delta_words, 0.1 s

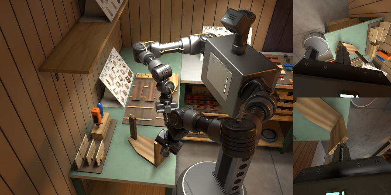R 81 1007 968, 5 93 -37, 99 1 14, 6. L 46 957 736, -26 95 16, -80 -31 52, 0. Base. Camera 1264, -2 65 76, 100 3 0

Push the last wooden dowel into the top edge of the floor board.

R right 2 down 6 near 11 tipaway 0 close 6 L away 1 open 5 B500500500
